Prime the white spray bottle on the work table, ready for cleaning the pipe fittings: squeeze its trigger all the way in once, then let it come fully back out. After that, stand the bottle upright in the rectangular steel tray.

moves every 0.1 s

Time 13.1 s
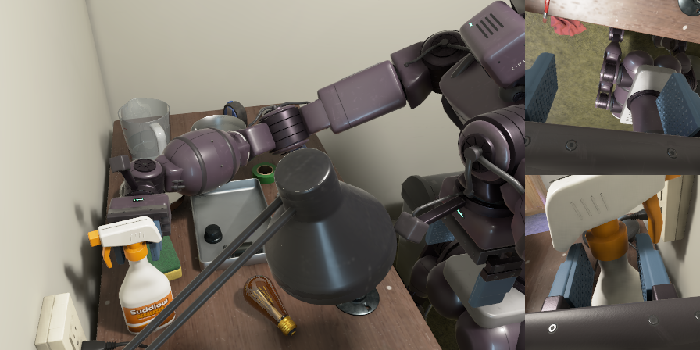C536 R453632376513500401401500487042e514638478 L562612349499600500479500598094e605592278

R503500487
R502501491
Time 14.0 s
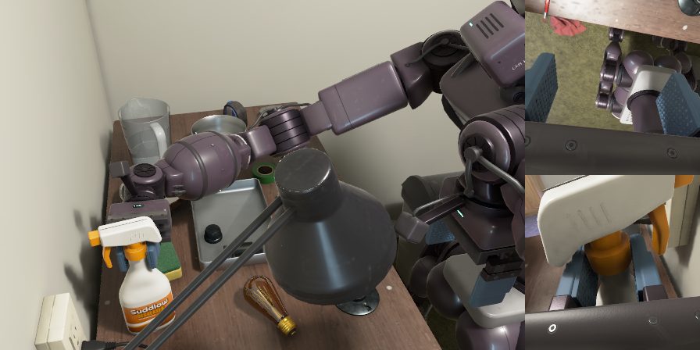C536 R454632373513500401401500487032e514637475 L562612349499600500479500598094e605592278

hold
R500500500
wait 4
R500487500
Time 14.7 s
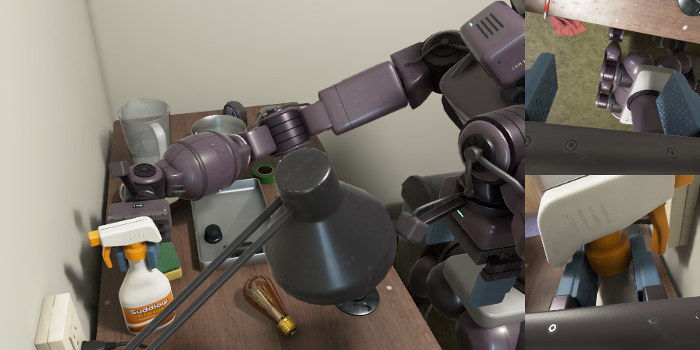C536 R454632373513500401401500487032e514637475 L562612349499600500479500598094e605592278

R501474502
R505462513499502501500
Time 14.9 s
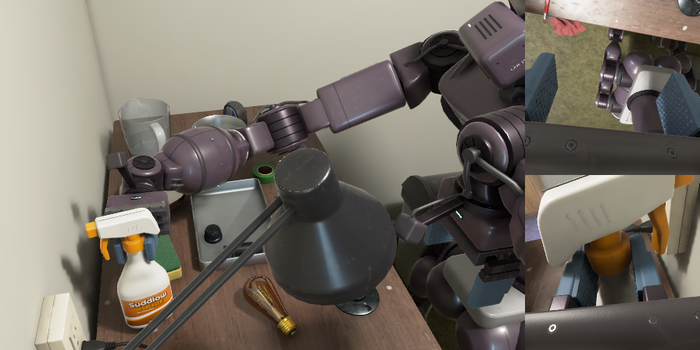C536 R454626373512501401401500488032e513636476 L562612349499600500479500598094e605592278

R512464526499505501500
R516479539500508500500e501503560
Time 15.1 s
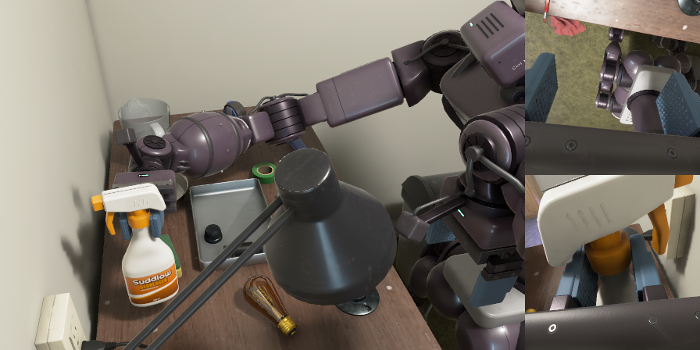C536 R457619380508500400400500492032e513635484 L562612349499600500479500598094e605592278

R519492545500509499500e507506567
R522499549499509499500e512507568
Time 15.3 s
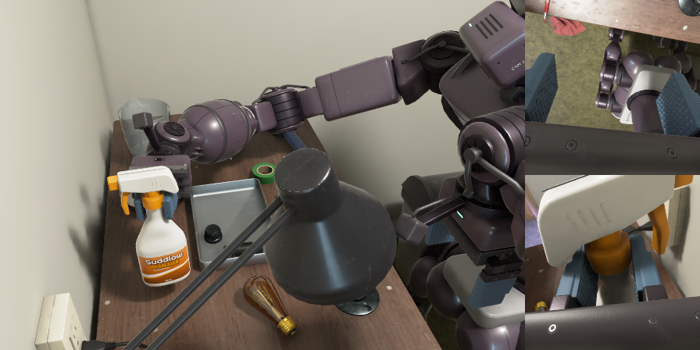C536 R461619389501501400400501499032e514636497 L562612349499600500479500598094e605592278

R523498550499509500500
R522499550500510500500
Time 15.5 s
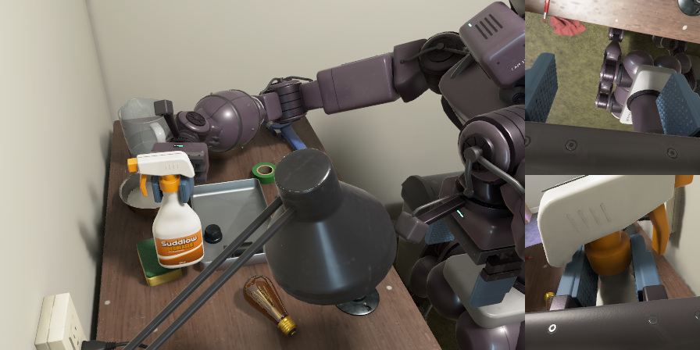C536 R465618399494500400400501506032e517637511 L562612349499600500479500598094e605592278

R521500550500510500500
R521500550500509500500
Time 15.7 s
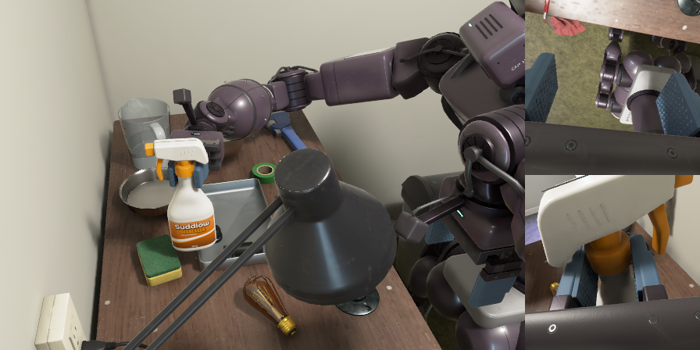C536 R469618407488501401401501512032e521635523 L562612349499600500479500598094e605592278

R521499549499509501500
R521499549499510501500
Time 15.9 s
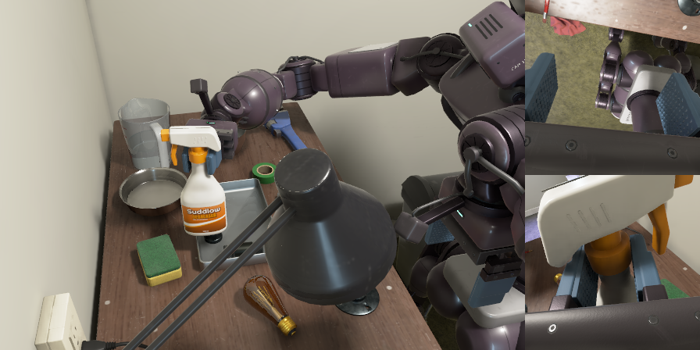C536 R474618419480500402402500520032e526633535 L562612349499600500479500598094e605592278

R521500550500510500500
R520500549500510500500
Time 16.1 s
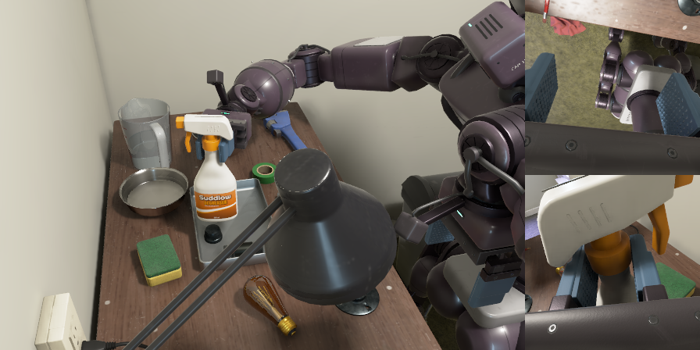C536 R479619429473501404404501527032e533629546 L562612349499600500479500598094e605592278

R518503546500510500500
R514513535500507500500
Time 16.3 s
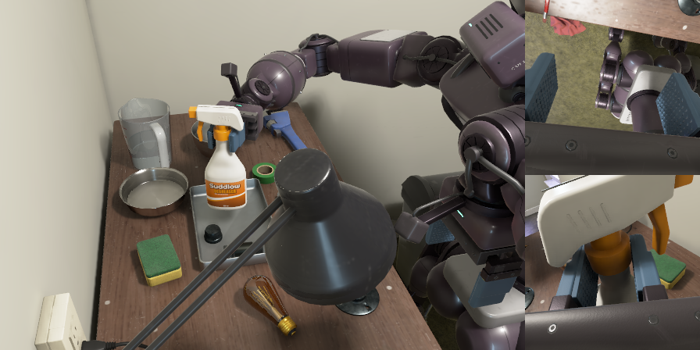C536 R483620438467501406406500533032e540625554 L562612349499600500479500598094e605592278

R509521524499504500500
R503524512499502501500
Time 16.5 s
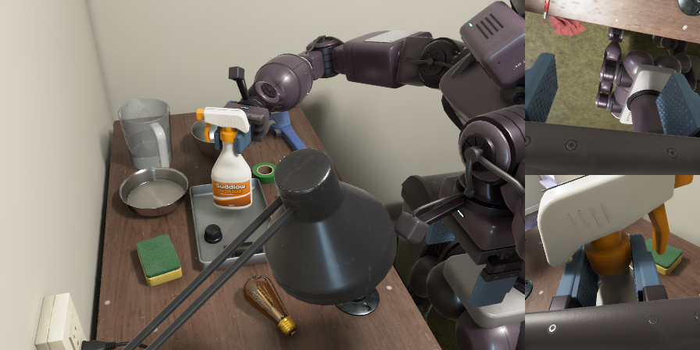C536 R484625442465500406406501535032e546628558 L562612349499600500479500598094e605592278

R500520505
R499510501
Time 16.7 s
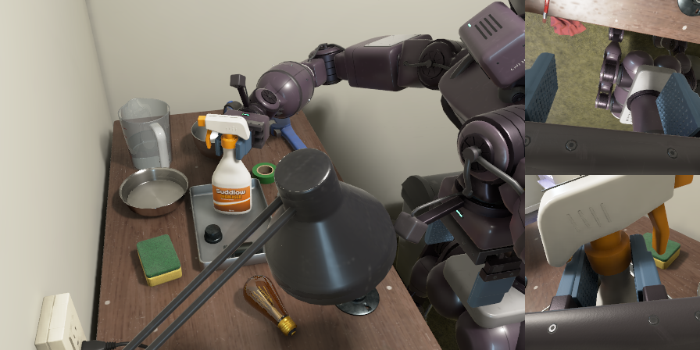C536 R484629443465500406406500535032e548633558 L562612349499600500479500598094e605592278

hold
hold
hold
